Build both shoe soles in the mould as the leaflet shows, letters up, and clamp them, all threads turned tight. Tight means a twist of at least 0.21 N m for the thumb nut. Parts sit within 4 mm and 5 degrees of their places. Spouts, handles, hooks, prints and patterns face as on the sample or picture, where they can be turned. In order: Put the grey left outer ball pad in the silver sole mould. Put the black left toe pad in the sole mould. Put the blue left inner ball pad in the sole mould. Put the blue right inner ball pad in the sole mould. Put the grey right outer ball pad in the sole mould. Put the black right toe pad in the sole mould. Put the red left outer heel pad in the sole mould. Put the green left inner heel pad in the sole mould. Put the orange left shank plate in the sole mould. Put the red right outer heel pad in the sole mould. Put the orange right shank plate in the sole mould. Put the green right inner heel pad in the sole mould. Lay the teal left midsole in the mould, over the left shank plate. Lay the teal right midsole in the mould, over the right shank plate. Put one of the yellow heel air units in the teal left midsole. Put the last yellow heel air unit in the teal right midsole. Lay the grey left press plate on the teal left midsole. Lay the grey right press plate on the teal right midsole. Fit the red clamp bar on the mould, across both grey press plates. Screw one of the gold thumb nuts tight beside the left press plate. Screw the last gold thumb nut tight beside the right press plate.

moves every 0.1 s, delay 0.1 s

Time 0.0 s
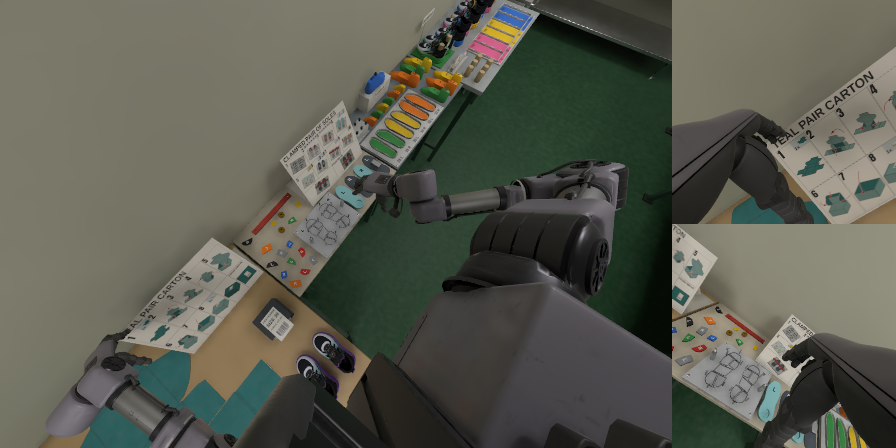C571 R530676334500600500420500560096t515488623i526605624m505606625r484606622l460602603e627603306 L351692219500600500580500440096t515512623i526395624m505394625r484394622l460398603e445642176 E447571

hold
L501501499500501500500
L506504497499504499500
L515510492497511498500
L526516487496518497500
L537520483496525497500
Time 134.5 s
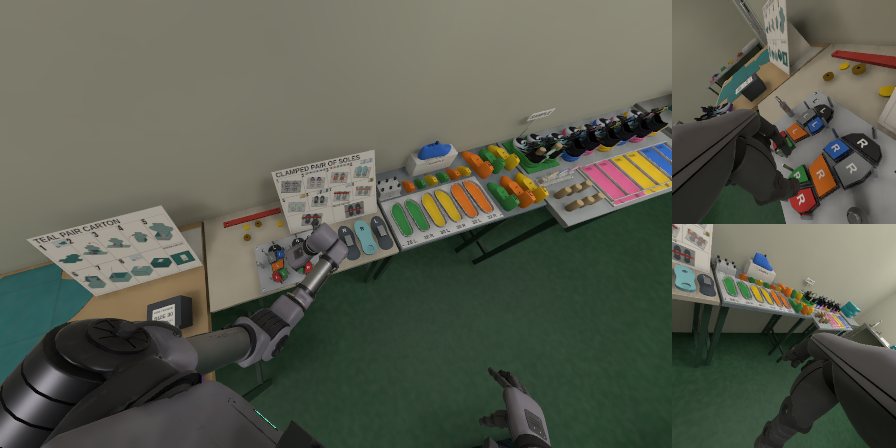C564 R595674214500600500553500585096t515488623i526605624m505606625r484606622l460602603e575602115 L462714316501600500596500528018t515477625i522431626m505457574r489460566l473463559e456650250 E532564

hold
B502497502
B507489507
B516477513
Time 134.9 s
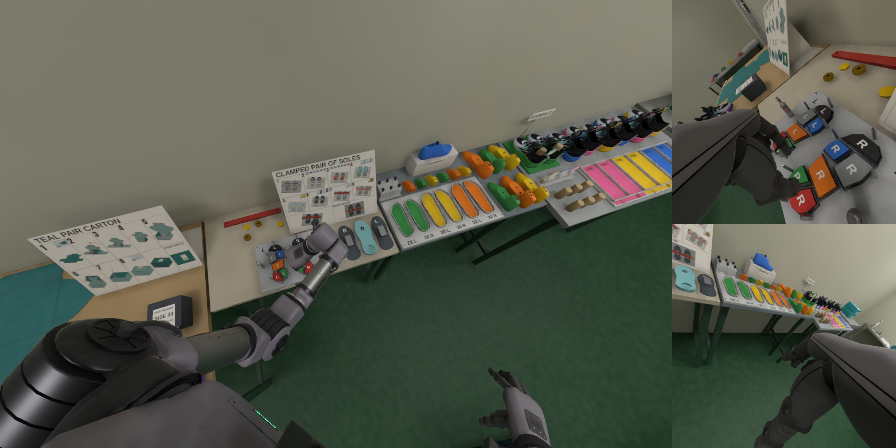C564 R596676212500600500553500585096t515488623i526605624m505606625r484606622l460602603e576603113 L463715314500600500596500528018t515477625i522431626m505457574r489460566l473463559e456651249 E532564

B525465520
B531456526
B535450530
B538447532
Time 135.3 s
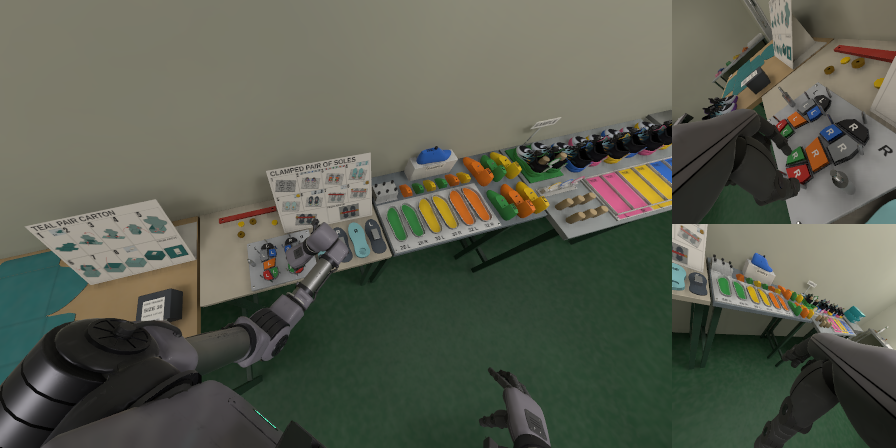C564 R599676216500600500552500585096t515488623i526605624m505606625r484606622l460602603e576604116 L465716317501600500596499529018t515477625i522431626m505457574r489460566l473463559e457652251 E532564

B537448531
B534453528
L499500500500500501500 B528461523
B520471517
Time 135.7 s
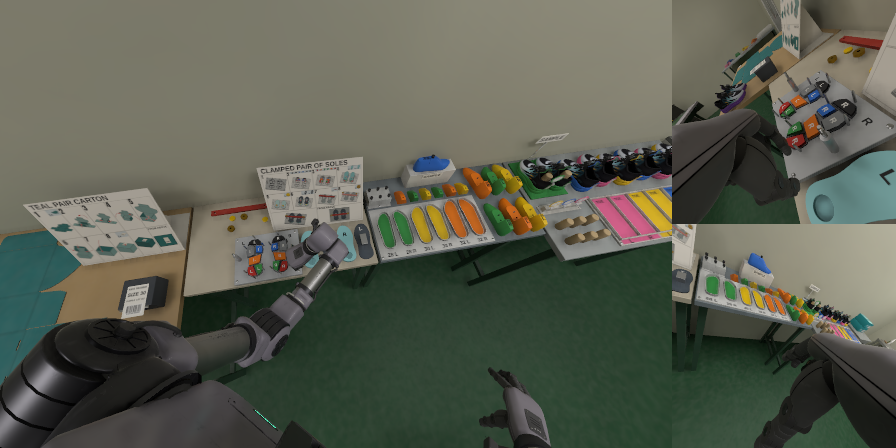C564 R600669215500600500552500585096t515488623i526605624m505606625r484606622l460602603e581597116 L466709316501600500596499529018t515477625i522431626m505457574r489460566l473463559e460646250 E532564

L498500500 B512483511
hold
hold
hold
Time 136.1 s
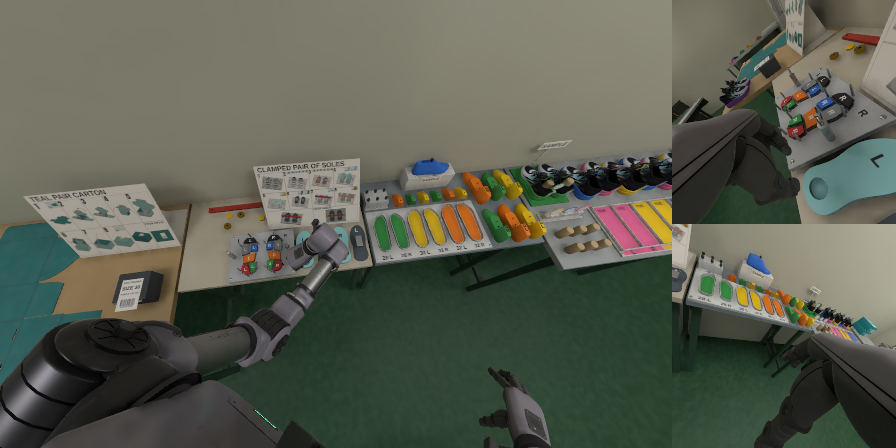C564 R596674214500600500553500585096t515488623i526605624m505606625r484606622l460602603e577601115 L463714316500600500596500528018t515477625i522431626m505457574r489460566l473463559e457650250 E532564

hold
hold
hold
L499500503499506500500
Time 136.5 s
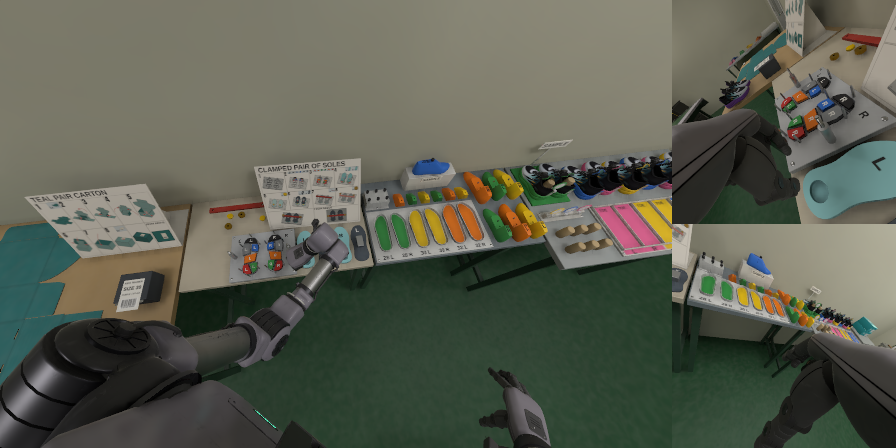C564 R597674214500600500553500585096t515488623i526605624m505606625r484606622l460602603e577601115 L463714316500600500596500528018t515477625i522431626m505457574r489460566l473463559e457650250 E532564

L499500508498513500500
L498500515497525500500
L498500521497535500500
L498500524496543501500
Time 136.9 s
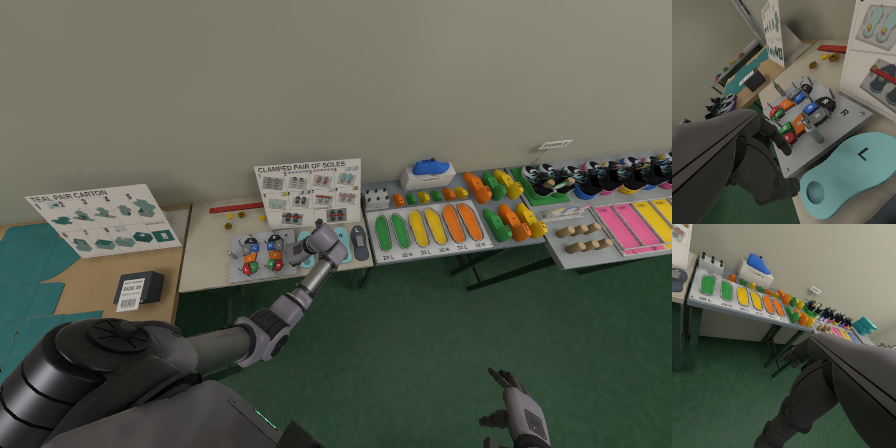C564 R597674214500600500553500585096t515488623i526605624m505606625r484606622l460602603e577601115 L463714320500600497600500504018t515477625i522431626m505457574r489460566l473463559e457650250 E532564

L498500526496546502500
L498500526496547503500
L497500526496548503500
L497500526497548504500
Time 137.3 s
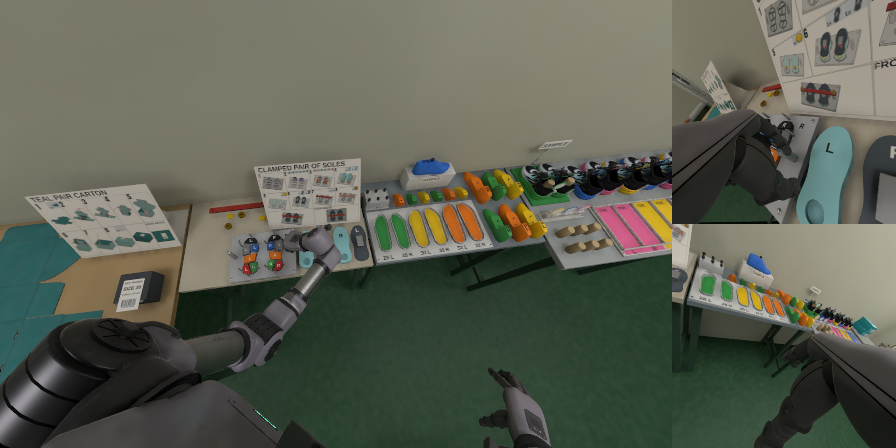C564 R597674214500600500553500585096t515488623i526605624m505606625r484606622l460602603e577601115 L462714330493599492582501443018t515477625i522431626m505457574r489460566l473463559e453651247 E532564

L498500526498547504500
L498501525499546504500
L498503525500547505500
L497510524501547505500
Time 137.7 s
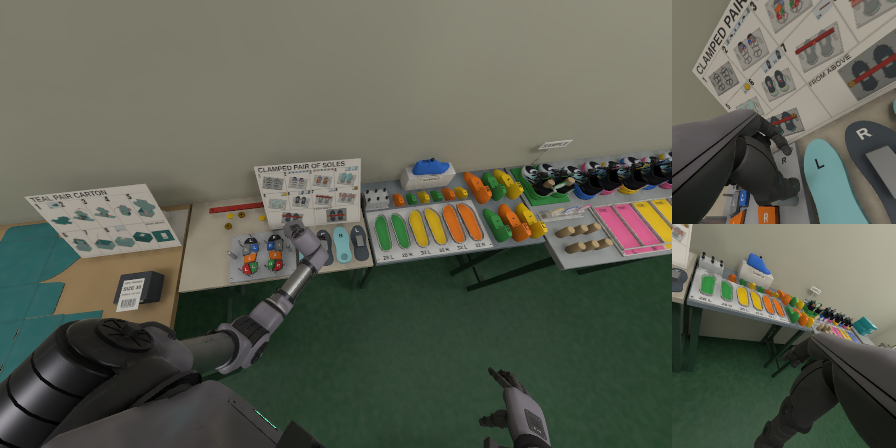C564 R597674214500600500553500585096t515488623i526605624m505606625r484606622l460602603e577601115 L460714341482598497530502405018t515477625i522431626m505457574r489460566l473463559e444653246 E532564

L498518524501547504500
L497526524502546504500
L497528522503542503500
L497523517502532502500
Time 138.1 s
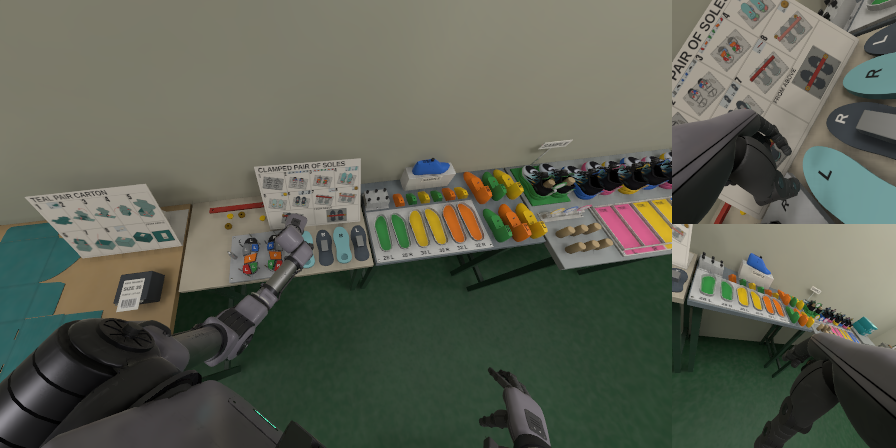C564 R597674214500600500553500585096t515488623i526605624m505606625r484606622l460602603e577601115 L459722351477597511467503406018t515477625i522431626m505457574r489460566l473463559e435653250 E532564

L498515512502521501500
L500508506501510500500
L500504501
hold
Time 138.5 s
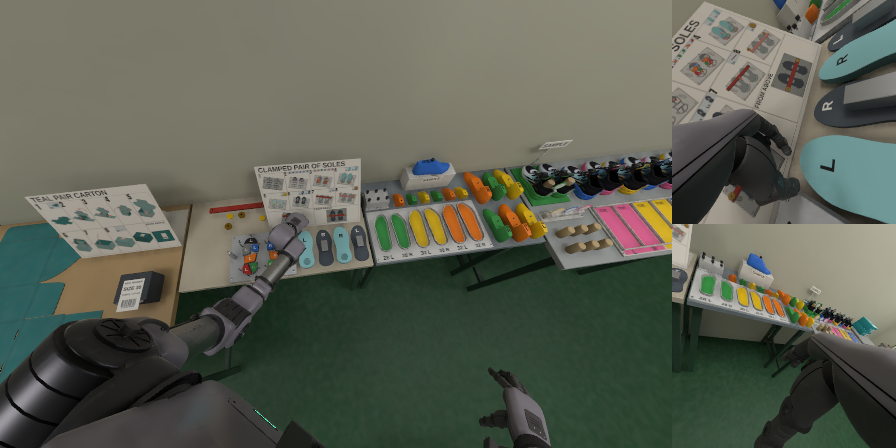C564 R597674214500600500553500585096t515488623i526605624m505606625r484606622l460602603e577601115 L459728355479596519444504417018t515477625i522431626m505457574r489460566l473463559e432651256 E532564

hold
hold
L501504500
L501508500500501500500
L501510499
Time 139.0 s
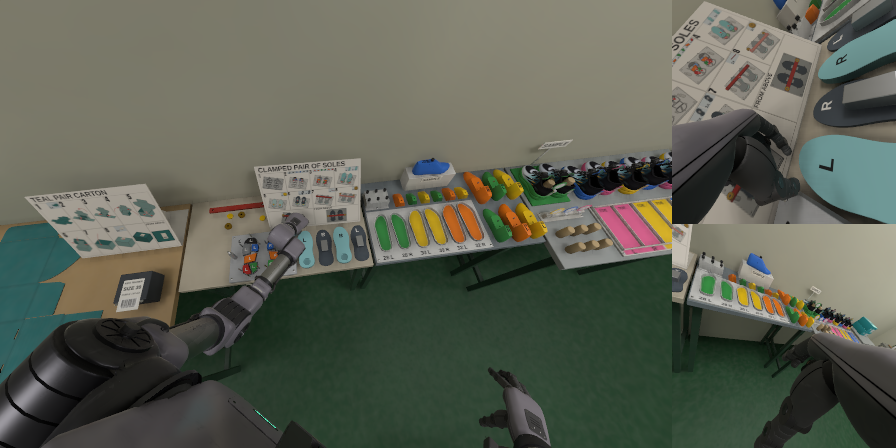C564 R597674214500600500553500585096t515488623i526605624m505606625r484606622l460602603e577601115 L458728355480596519444504417018t515477625i522431626m505457574r489460566l473463559e432651256 E532564

L500509499
L500507500
L500504500
L503501499
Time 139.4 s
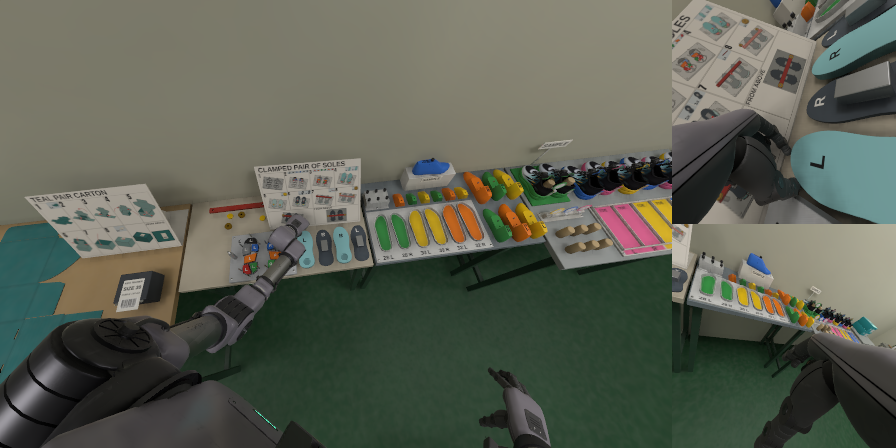C564 R597674214500600500553500585096t515488623i526605624m505606625r484606622l460602603e577601115 L459732355480596519443504418018t515477625i522431626m505457574r489460566l473463559e433651258 E532564

L506501497
L509501496
L509501496i500499500
L508501496
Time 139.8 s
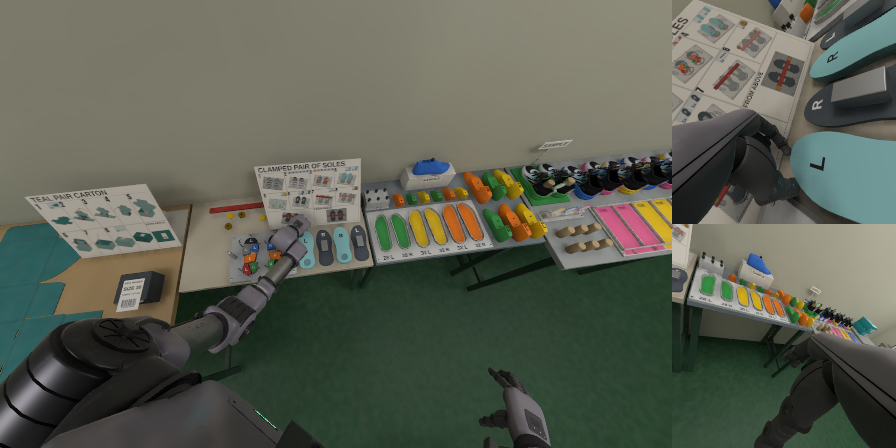C564 R597674214500600500553500585096t515488623i526605624m505606625r484606622l460602603e577601115 L461733354480596519443504418018t515477625i522431626m505457574r489460566l473463559e435651257 E532564

L508501496
L504499498t501499500
L501497499i500499500
L498489501
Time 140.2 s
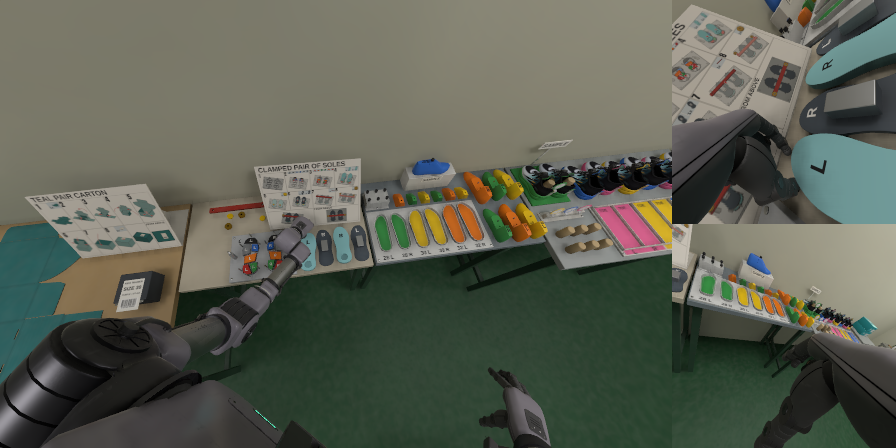C564 R597674214500600500553500585096t515488623i526605624m505606625r484606622l460602603e577601115 L464733353480596519443504418018t515477625i522431626m505457574r489460566l473463559e436652256 E532564

L498482501
L499485501
hold
hold
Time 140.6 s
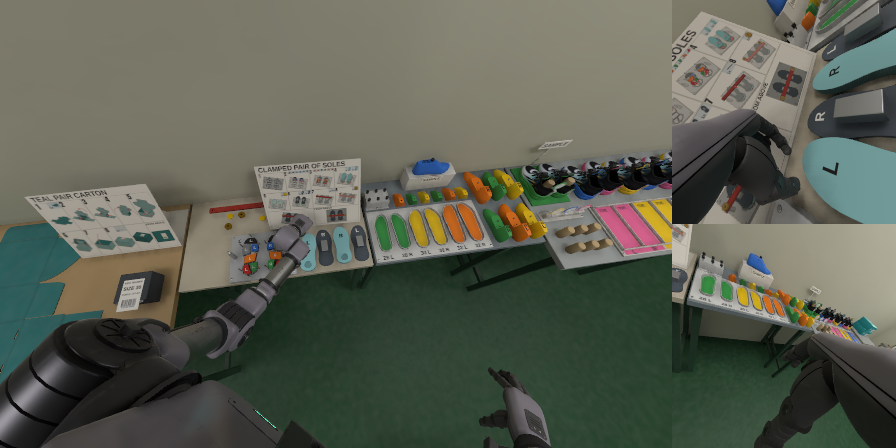C564 R597674214500600500553500585096t515488623i526605624m505606625r484606622l460602603e577601115 L463727353480596519443504418018t515476625i523430626m505457574r489460566l473463559e434652254 E532564

L500500500
L500500500500499499500t500502500i500499500
L500497498500494499500t500505500i501496500
L501495496499488499500t500508500i501492500
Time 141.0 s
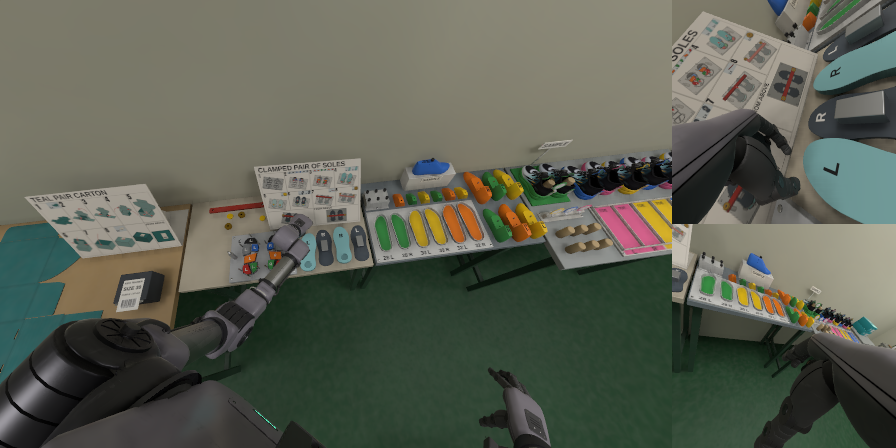C564 R597674214500600500553500585096t515488623i526605624m505606625r484606622l460602603e577601115 L463727353480596519444505417019t515477625i523430626m505457574r489460566l473463559e434652254 E532564

L503497492498477498500t500510500i501490500
L503499489498467497500t500511500i501489500
L504500486498459496500t500511500i501490500
L504499485499455495500
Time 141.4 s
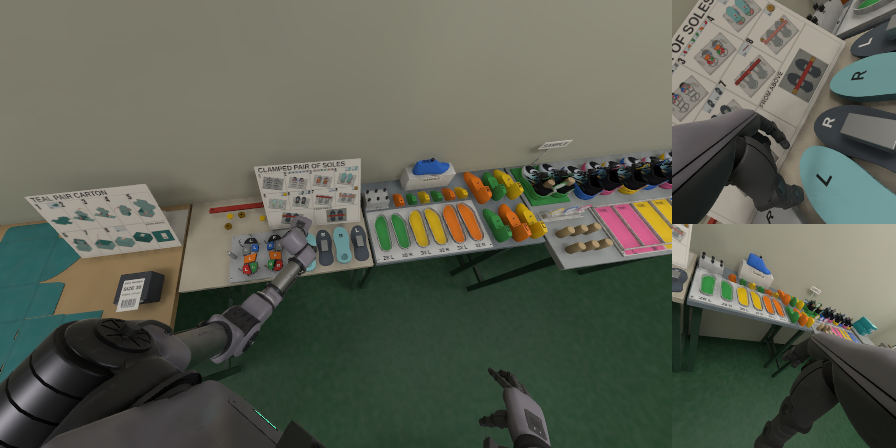C564 R597674214500600500553500585096t515488623i526605624m505606625r484606622l460602603e577601115 L464726349479597508477503403037t515489625i524417626m505457574r489460566l473463559e438652251 E532564

L504499486500455495500
L503500485500455495500
L503500484501455495500
L503500484501454495500
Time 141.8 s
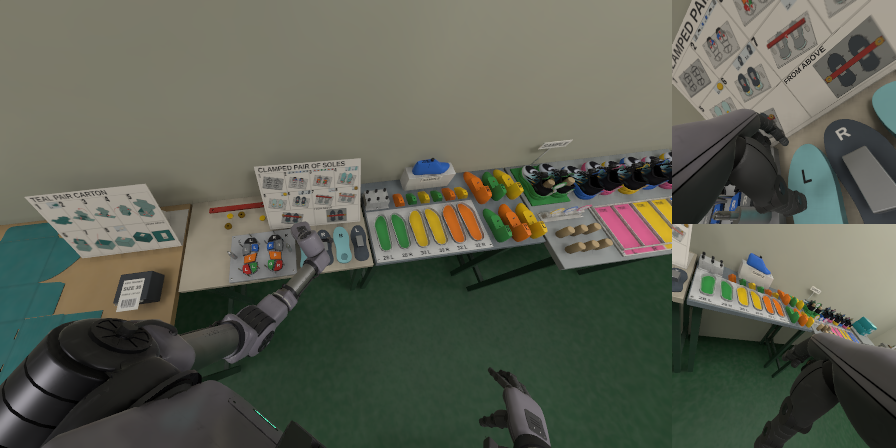C564 R597674214500600500553500585096t515488623i526605624m505606625r484606622l460602603e577601115 L465726343484599497532503405045t515495625i524413626m505457574r489460566l473463559e448652252 E532564

L503500484502455496500
L503500483503455496500
L503500482503455497500
L503501482503455497500
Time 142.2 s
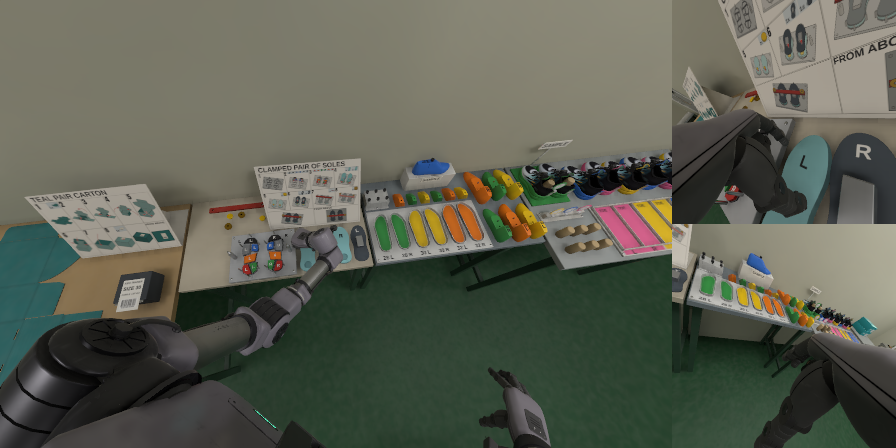C564 R597674214500600500553500585096t515488623i526605624m505606625r484606622l460602603e577601115 L467726336495600495587501450045t515495625i524413626m505457574r489460566l473463559e457649256 E532564

L504501484504457498500
L503502484503460499500
L502505488502470499500
L502507492501480499500
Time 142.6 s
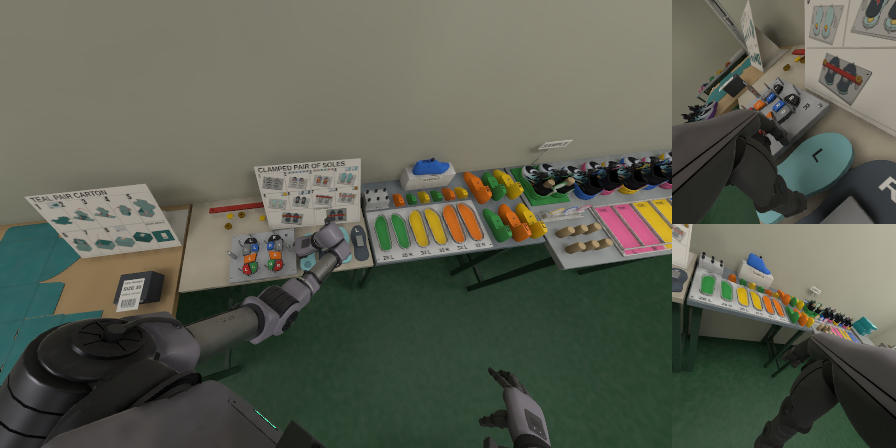C564 R597674214500600500553500585096t515488623i526605624m505606625r484606622l460602603e577601115 L468726329500600499600500506045t515495625i524413626m505457574r489460566l473463559e463645263 E532564

L501506496500490500500
L500503499
hold
hold
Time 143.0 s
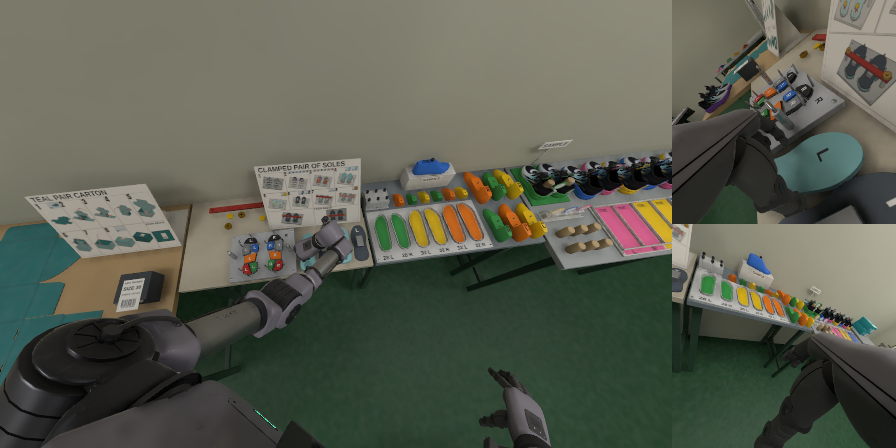C564 R597674214500600500553500585096t515488623i526605624m505606625r484606622l460602603e577601115 L469728328500600500598500519045t515495625i524413626m505457574r489460566l473463559e465643267 E532564

hold
L501504498500502500500
L502508497501503500500
L501510497
L500509499
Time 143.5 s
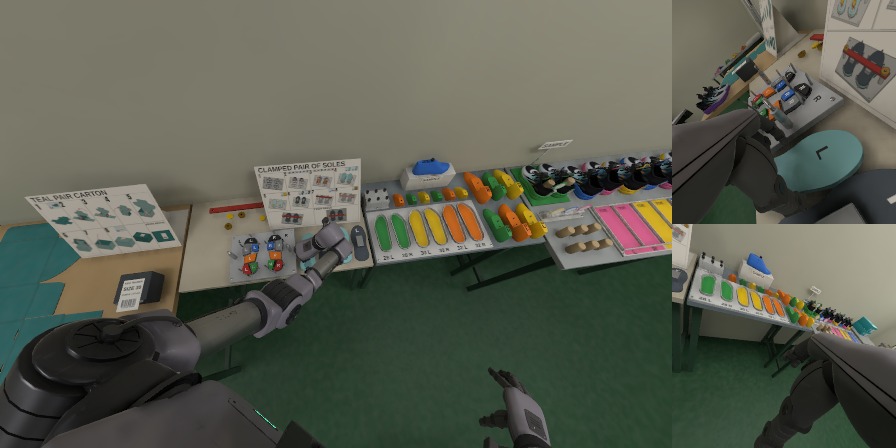C564 R597674214500600500553500585096t515488623i526605624m505606625r484606622l460602603e577601115 L469730327500600500599500516045t515495625i524413626m505457574r489460566l473463559e465643266 E532564

L500506501
L500504501
hold
hold
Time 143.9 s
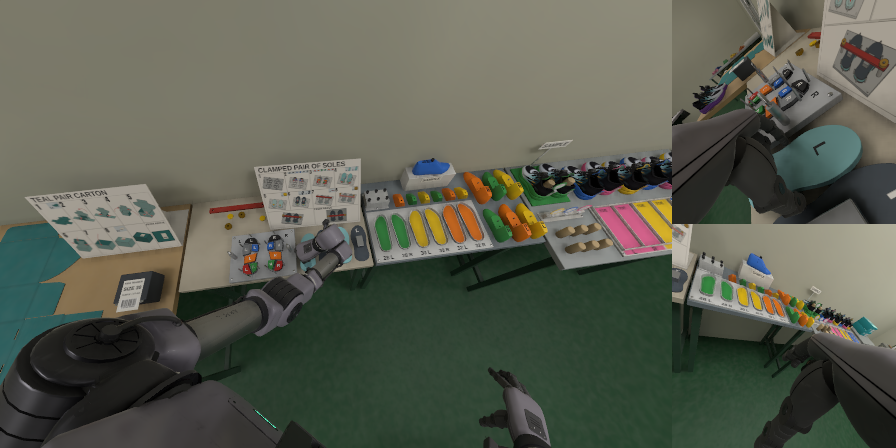C564 R597674214500600500553500585096t515488623i526605624m505606625r484606622l460602603e577601115 L469732328500600501599500516044t514494625i524413626m505457574r489460566l473463559e466643267 E532564

Lt502500500
hold
Li500501500
Lt502497500i500505500
Lt502496500
Li500505500
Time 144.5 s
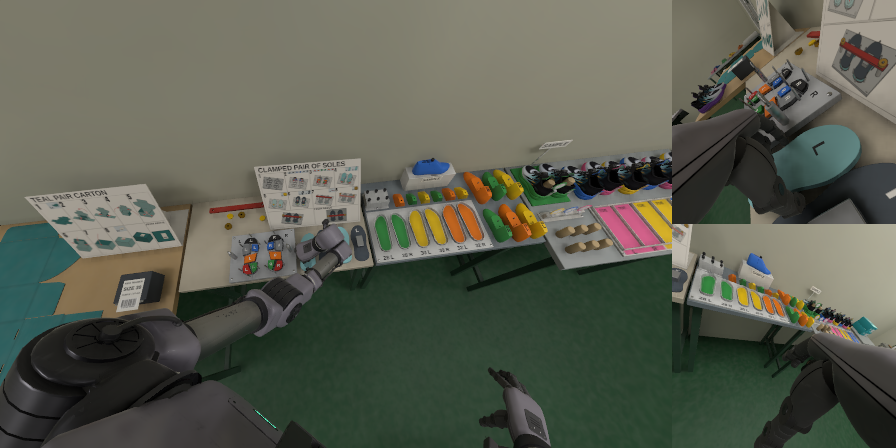C564 R597674214500600500553500585096t515488623i526605624m505606625r484606622l460602603e577601115 L469732328501600501599499515043t514494624i524414626m505457574r489460566l473463559e465643267 E532564

Lt501496500i499505500
Lt501496500
Li499505500
Lt502495501i500499500
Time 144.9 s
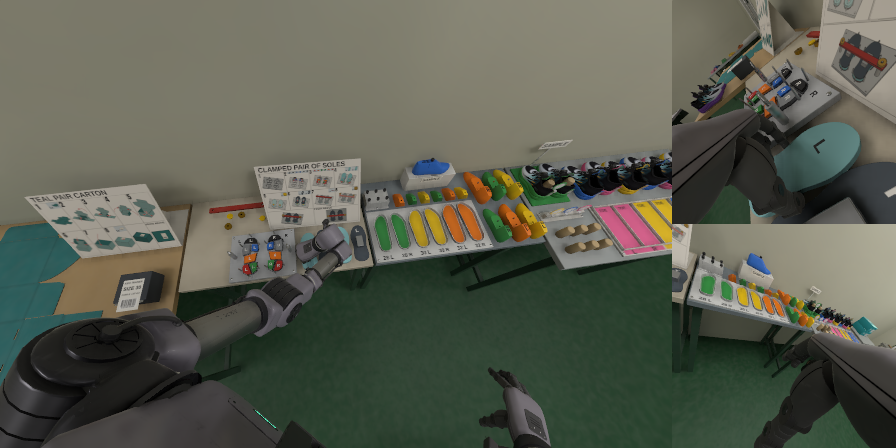C564 R597674214500600500553500585096t515488623i526605624m505606625r484606622l460602603e577601115 L469732328501600501599499516040t513493624i524420626m505457574r489460566l473463559e465643267 E532564

Lt502499501i500501500
Lt502492500i500507499r500500499
Lt502486500i499514498m500500497r500500497l500500498
Lt503480499i499518497
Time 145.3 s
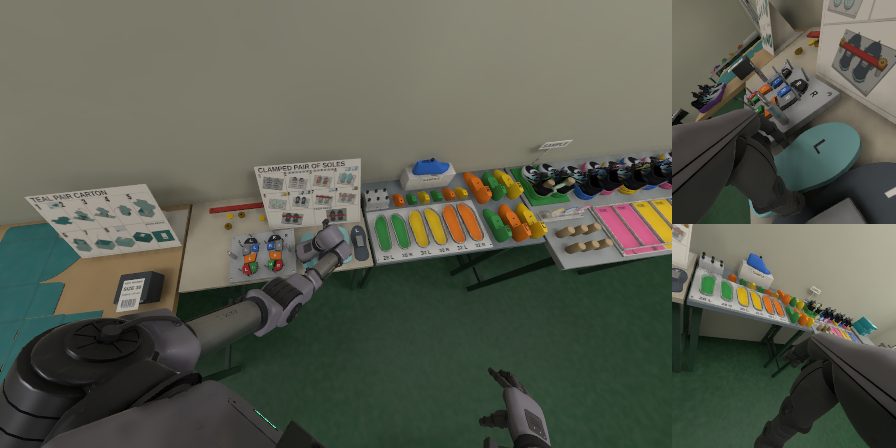C564 R597674214500600500553500585096t515488623i526605624m505606625r484606622l460602603e577601115 L469732328501600501599499516040t513493624i523420626m505457574r489460566l473463559e465643267 E532564

Lt502480499m500500497r500500497l500500497
Lm500500497r500500497
Lm500500497l500500498
Lm500500497r500500497l500500498
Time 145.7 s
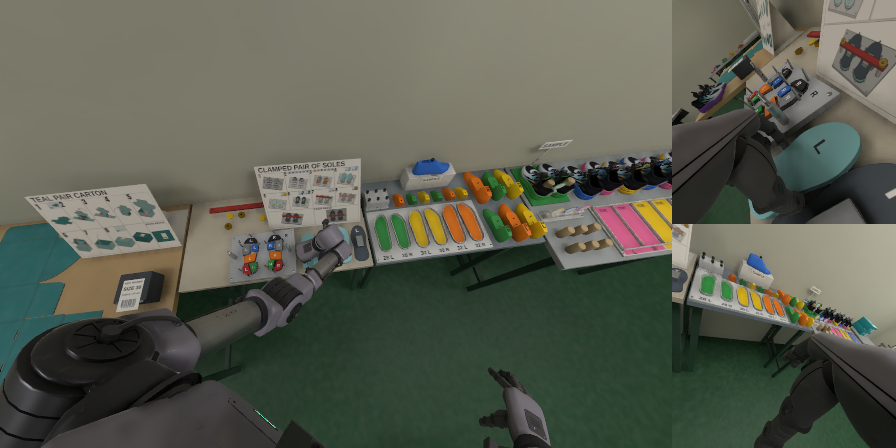C564 R597674214500600500553500585096t515488623i526605624m505606625r484606622l460602603e577601115 L469732328501600501599499516038t513493624i523423625m505457570r489460562l473463556e465643267 E532564

hold
L500502498m500500497r500499497l500499498
L500496499
L500490499
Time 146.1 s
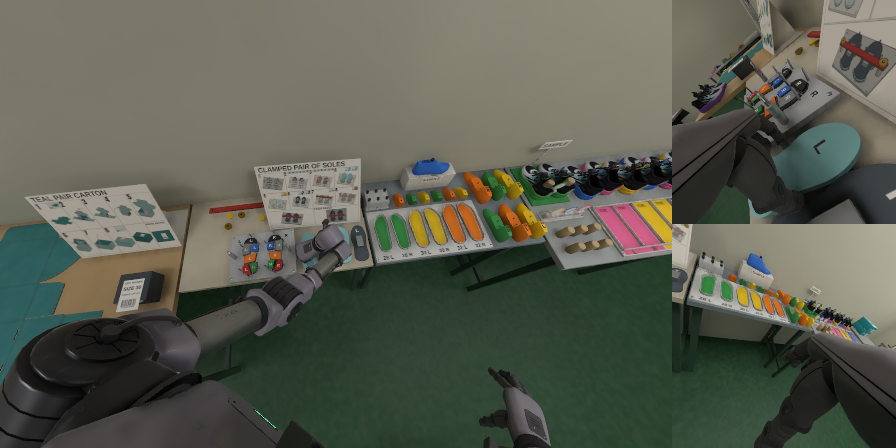C564 R597674214500600500553500585096t515488623i526605624m505606625r484606622l460602603e577601115 L469732328501600501599499516037t513492624i523422625m505457567r489460559l473463554e465643267 E532564

L500479500t503481498m500499498r500499498l500499498
L500471500
L500465500
L500463500
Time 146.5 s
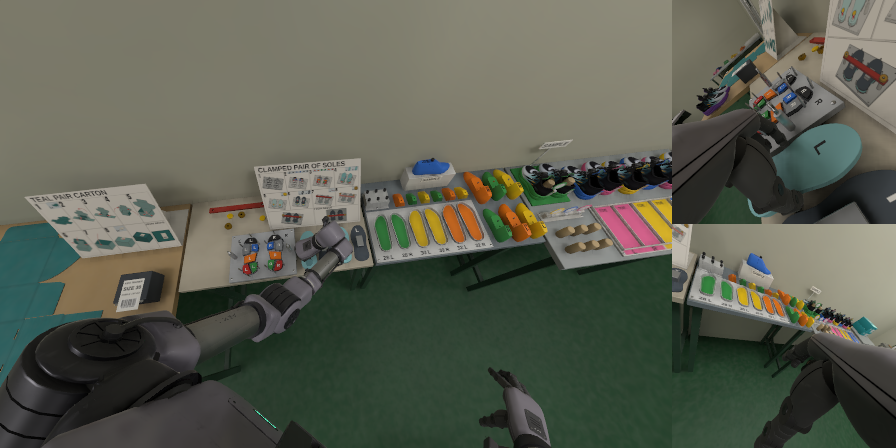C564 R597674214500600500553500585096t515488623i526605624m505606625r484606622l460602603e577601115 L469726328500600501599500516037t513491624i523422626m505456564r488459557l473461552e464645263 E532564

L497464500m500499499r500499500l500499499
L491468499
L480476498499499500500
L471483498499498500500
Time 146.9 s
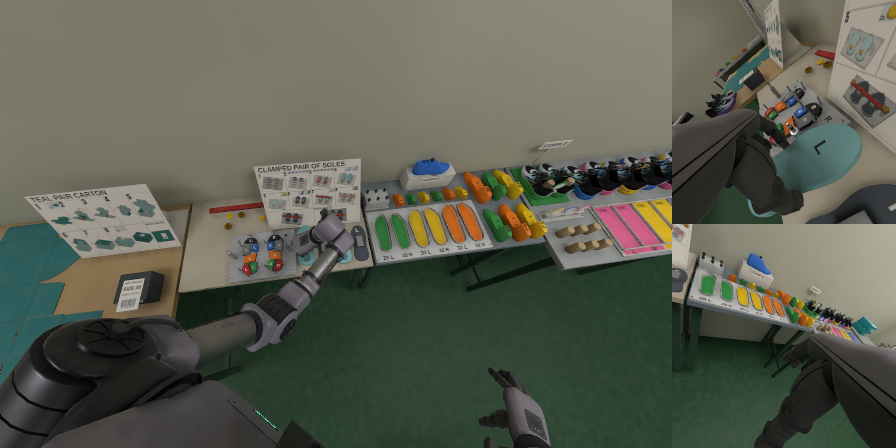C564 R597674214500600500553500585096t515488623i526605624m505606625r484606622l460602603e577601115 L468712328500600501599499516038t513491624i523422626m505455563r488458556l472460551e461647258 E532564

L461490497500498501500
L456495496500498501500
L452499496500498501500
L449500497500498500500
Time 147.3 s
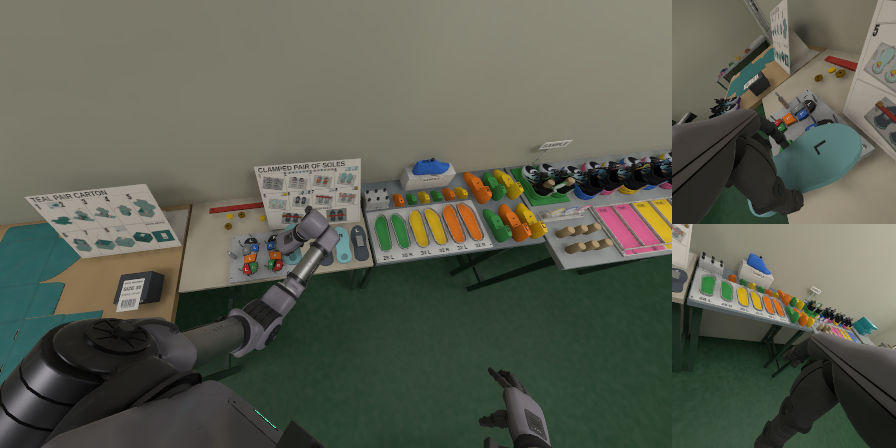C564 R597674214500600500553500585096t515488623i526605624m505606625r484606622l460602603e577601115 L453705326500600500598500518038t513491624i523422626m505455563r488457556l472460551e450651255 E532564

L450502496500498500500
L450504495500498501500
L450510496500497501500
L450515496
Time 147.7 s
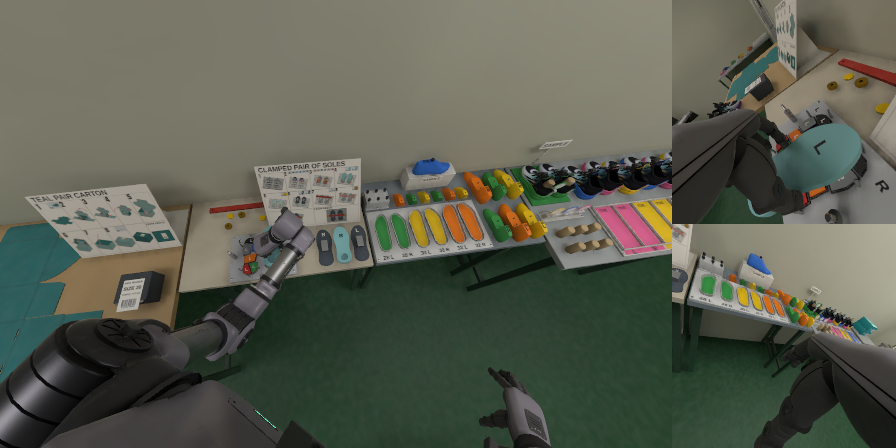C564 R597674214500600500553500585096t515488623i526605624m505606625r484606622l460602603e577601115 L433706324500600500598500521038t513491624i523422626m505455563r488457556l472460551e432652253 E532564

L452521496500498501500
L458523496500498501500
L467520497
L478513498500499500500
